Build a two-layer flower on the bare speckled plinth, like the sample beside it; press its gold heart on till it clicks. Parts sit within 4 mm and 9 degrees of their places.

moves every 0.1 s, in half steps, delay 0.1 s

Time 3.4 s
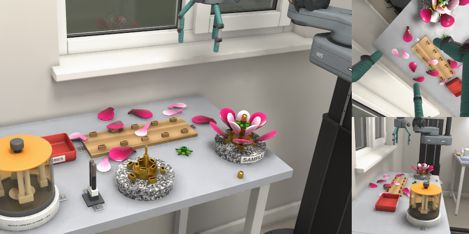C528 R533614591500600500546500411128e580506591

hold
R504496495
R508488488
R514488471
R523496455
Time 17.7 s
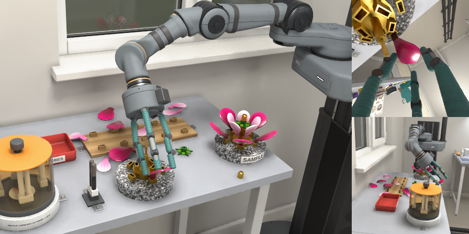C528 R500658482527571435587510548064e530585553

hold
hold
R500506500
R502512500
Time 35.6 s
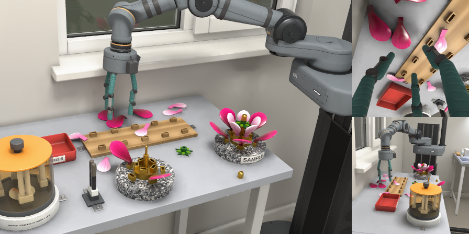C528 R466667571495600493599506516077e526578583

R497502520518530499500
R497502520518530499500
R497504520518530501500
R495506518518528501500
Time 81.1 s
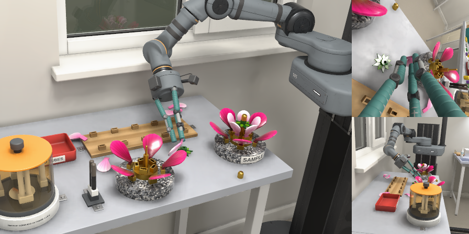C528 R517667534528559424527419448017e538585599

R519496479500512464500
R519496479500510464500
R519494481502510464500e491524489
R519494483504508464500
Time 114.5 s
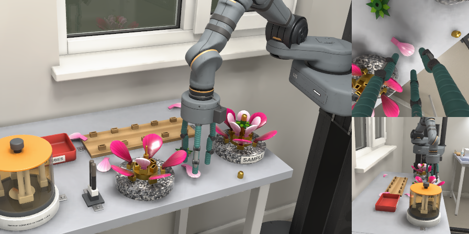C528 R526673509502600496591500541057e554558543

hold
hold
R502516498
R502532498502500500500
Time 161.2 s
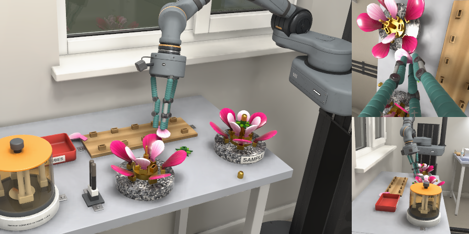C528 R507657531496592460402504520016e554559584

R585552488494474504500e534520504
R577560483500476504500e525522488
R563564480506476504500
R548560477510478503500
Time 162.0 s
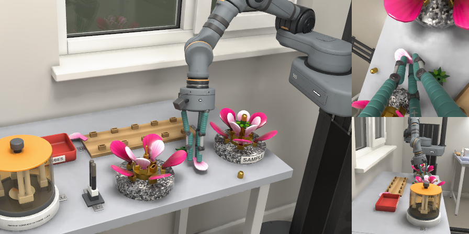C528 R528677523505594466400502491016e559568575

hold
R500500500500500500500
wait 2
R500506500
R500514500502498500500
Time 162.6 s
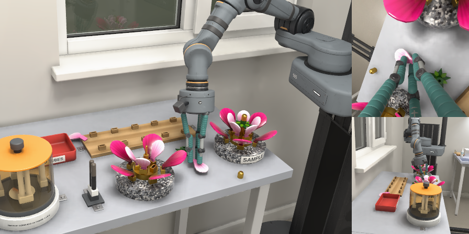C528 R528678523505594467400502490016e558568575

R500514500
R500508500500500500511
hold
hold
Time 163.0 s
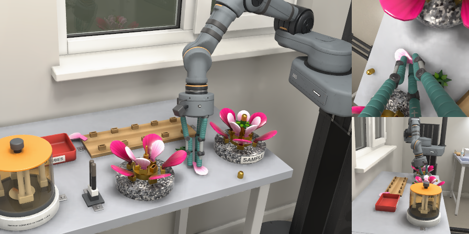C528 R528680523505594468401502490021e557570574

hold
R500498500
R500478506
R499458510502496502528
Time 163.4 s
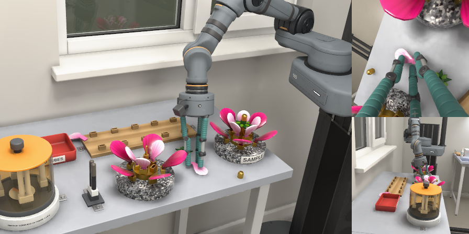C528 R528679524505594468401502490028e558568575

R502460504509488509500
R506472494517478515500
R507484486521474517500
R507488486523472518500
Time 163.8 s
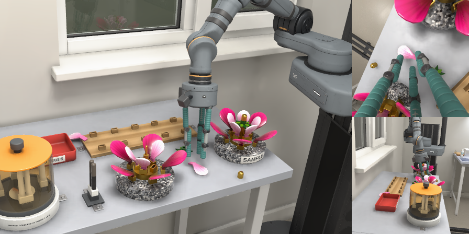C528 R529672524501597475402496478042e561561571

R507492488523472518500
R507494490523472516500
R507496488523472514500
R505496488523474514500
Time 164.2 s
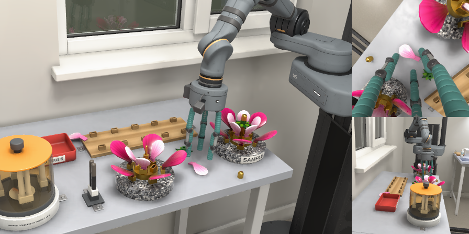C528 R531670521492599493411490455056e565559561

R507496488525474512500e517508457
R507496488525472510500
R507498490525472510500
R507500490527474510500
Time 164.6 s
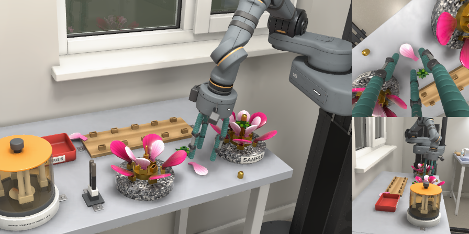C528 R532669519485599507422492438056e568560552

R505498488528472508500
R507500488528472506500
R507502492528474504500
R507500490528474504500
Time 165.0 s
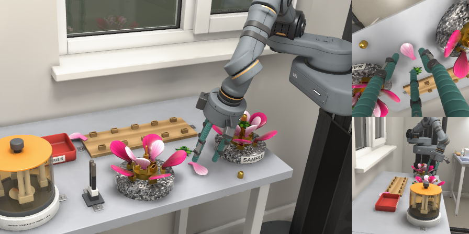C528 R533669517477595523436503423056e571563540

R505502490530476502500
R505506492530476502500
R500512494524480502500
R500516500518484501500
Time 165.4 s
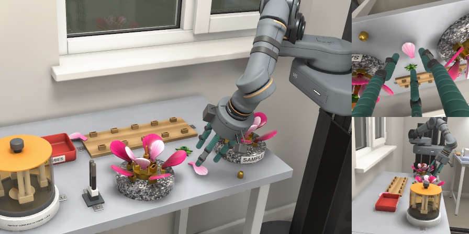C528 R534670515470587539452522415056e573569529

R498510502510490501500
hold
R500500500500500500500
hold
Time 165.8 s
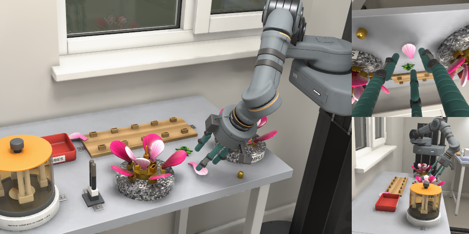C528 R534671515468585542456526414056e573571526

R500504502
R493516510498500498500
R487528517496500496500
R487530519
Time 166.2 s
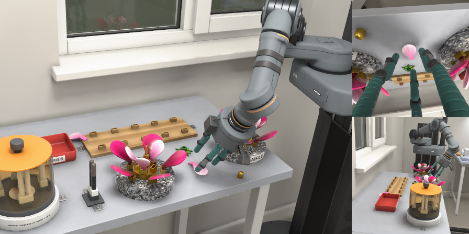C528 R533675517469586541456525414056e571572527

R489526513
R494518506
R496510504
hold
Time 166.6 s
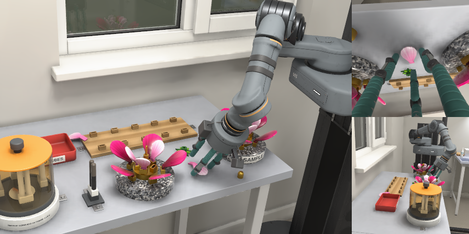C528 R531679519470586540457525413056e570574528

hold
R500500500500500500476
hold
hold
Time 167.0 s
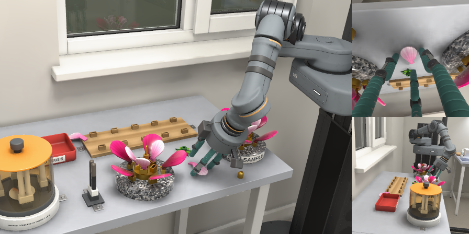C528 R531679519470586540457525414048e570574528

hold
hold
hold
hold
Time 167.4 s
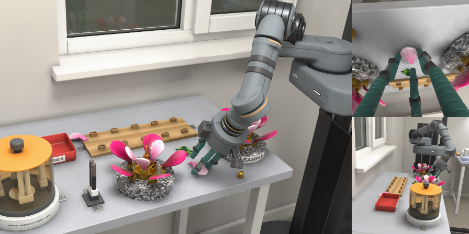C528 R531679519470586540457525414045e570574528

hold
R500496500
R500490500
R500484500
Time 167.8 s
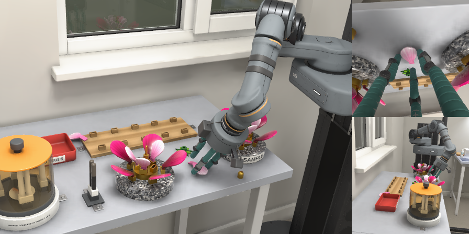C528 R531678519470586540457525413045e570574528

R500480500
R500476500
R500476502
R500482502
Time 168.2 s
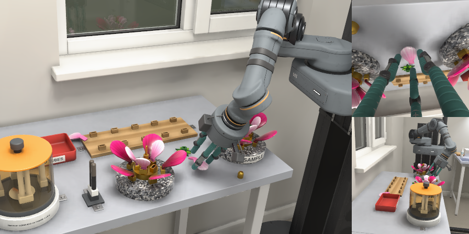C528 R531673519470586540457525413045e570570530

R500490500
hold
hold
hold
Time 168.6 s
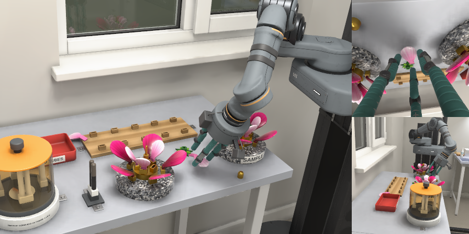C528 R531672519470586540457525414045e570569530

R491484507496500498500
R483468515490502495500
R470464526481502491500
R462470534473504486500
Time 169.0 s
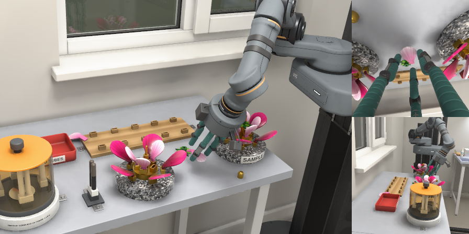C528 R526666523474591532457518412045e568563538

R458476535469504482500
R458482533469504482500
R462488532469504482500
R462488534469506482500
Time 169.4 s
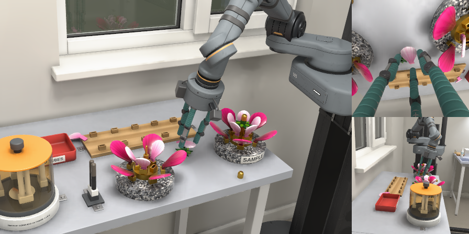C528 R519663530486598513456505411044e560556556

R460488533469506482500
R460490531469504482500
R458492531469504482500
R460494533469504480500
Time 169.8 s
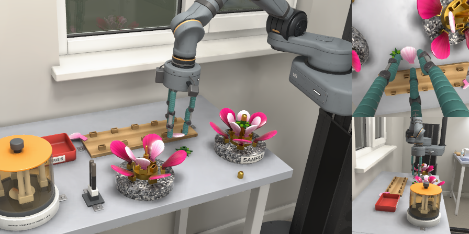C528 R509660538501599488451490413044e552556572

R460496533469504480500
R460496533469504482500
R462498532469504482500
R460500531471504480500
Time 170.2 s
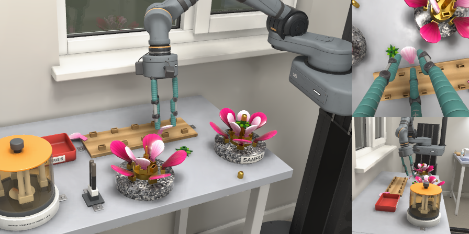C528 R500659545515593466446478419044e541563585

R458504533471502480500
R458510533471502480500
R464518530475504484500
R470524526481502489500
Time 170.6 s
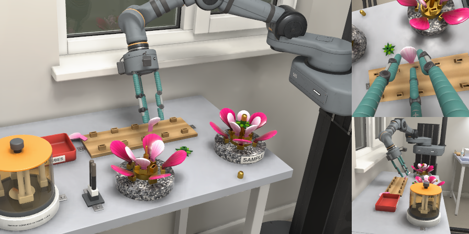C528 R492662552526581448441470425045e529579594

R483526515490500493500
R494524506
R500514500
hold
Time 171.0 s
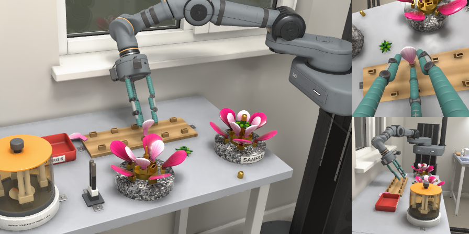C528 R490666553528579446441470426045e526588595

hold
hold
R498504500500502500500
R498508500498504500500
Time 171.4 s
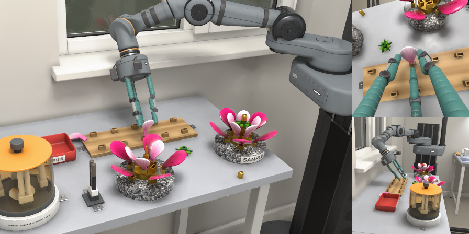C528 R490666553527579445440469426045e526588596

R500508500
R500506500
R500506500
R500506500
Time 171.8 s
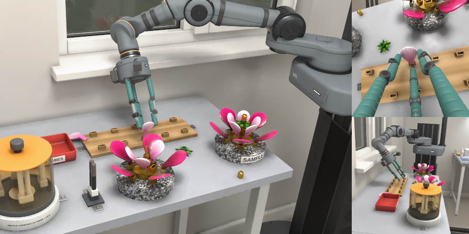C528 R490668553527579445439469427045e526589596

R500504500
hold
hold
R500508500
R500514500
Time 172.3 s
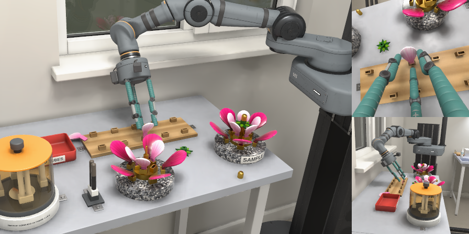C528 R490669553526579445439469427045e526590596

R500512500
R500506500500500502510
hold
hold
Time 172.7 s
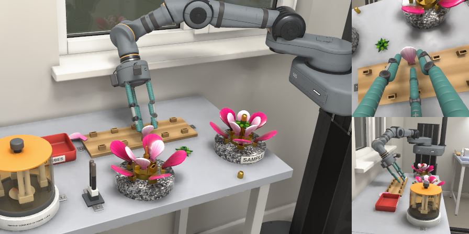C528 R490670553526579445440469427046e526590596

hold
R498498502
R495480512
R491464517504500500468
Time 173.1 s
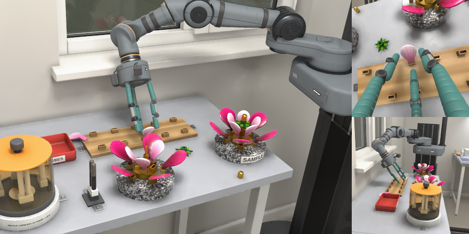C528 R490669554526579445440468427055e526589597

R495462508516500507500e515454493
R505470490527500514500
R511478483533500516500
R511486481535500516500
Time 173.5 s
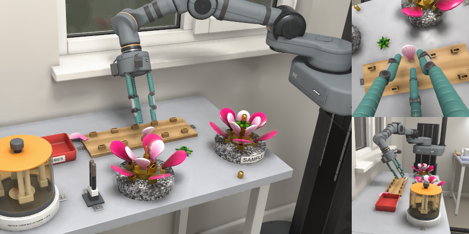C528 R490662554519589459442476422032e531576592

R507492480535500516500
R507492482535500516500
R509492483535500516500
R509494483535498516500
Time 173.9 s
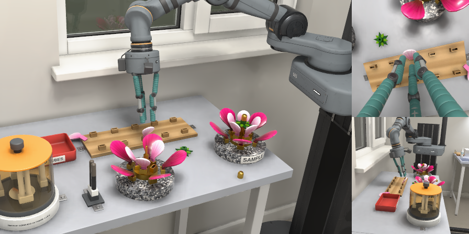C528 R492660550507598483443490418023e538566580

R509496483535498516500
R509496483537500517500
R509496483537500517500
R509496483535500516500
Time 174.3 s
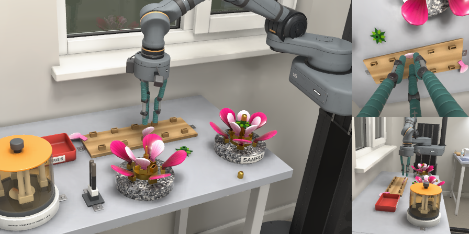C528 R494659546494599510445505417023e544562567

R509498485535500516500
R509500485535500518500
R509500483535500518500
R507502484535500516500
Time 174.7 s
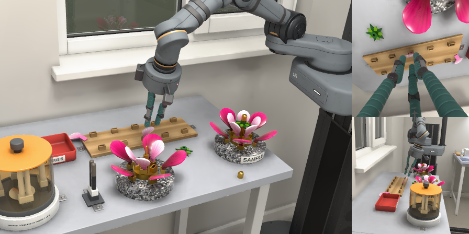C528 R495659543482592534443518420023e548564552

R505510490529500514500
R502516498523500512500
R500512502
R500504502504500502500
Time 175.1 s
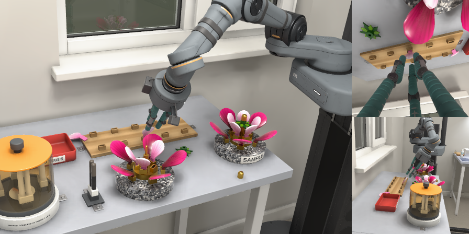C528 R496661541475584549441527424023e550570542

hold
hold
R497516508504494498500
R497530516506490498500
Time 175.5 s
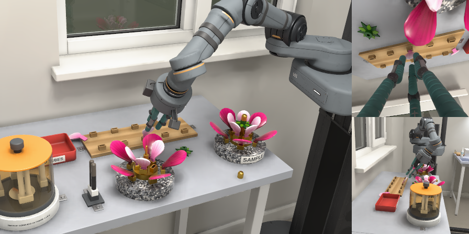C528 R496661541474583549442527423023e550571541

R495532518
R493524514502498500500
R493516510
R496510506
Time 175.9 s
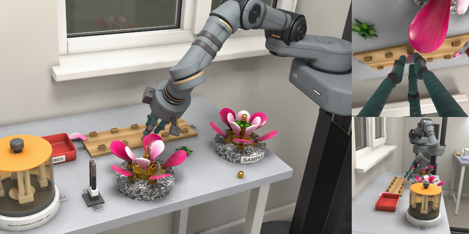C528 R495668545473582551445530422023e549574542

hold
hold
hold
R500500500500500500477
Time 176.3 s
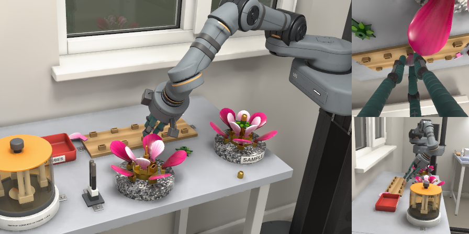C528 R494668545473582551445530422023e548574542

hold
hold
hold
hold
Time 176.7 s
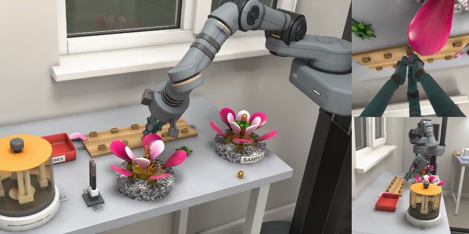C528 R494668546473582551445530422011e548574542

hold
R500500498500498500500
hold
R500496498
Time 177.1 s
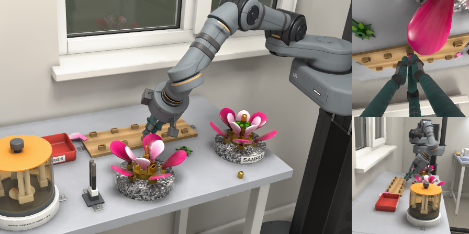C528 R494668546473582551445530422010e548574542

R500490498
R500482498
R502474498
R502476498
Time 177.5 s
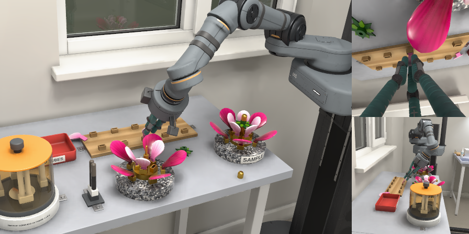C528 R494665545472582550445530422010e549572543

R500476500
R500482504
R500490502
hold
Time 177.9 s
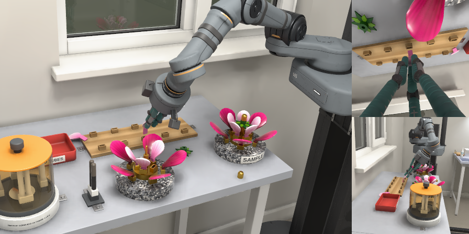C528 R494661546472582550445530422010e550569544

hold
hold
R500482494
R503460486498498500500
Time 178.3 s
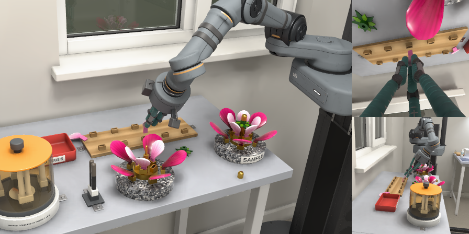C528 R494661545472582551445530422010e550569543

R506442466498490498500
R512438447496482496500
R515442427496478496500e529474484
R516448415494472498500
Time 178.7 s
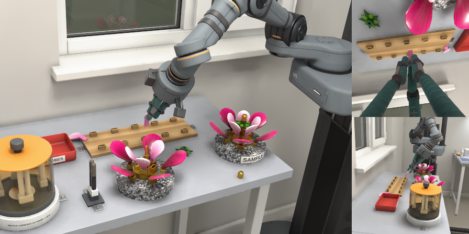C528 R496649537469584546453529416010e555562542

R516462409494468498500
R516474407494468498500
R519488403496468498500
R517500403496466500500
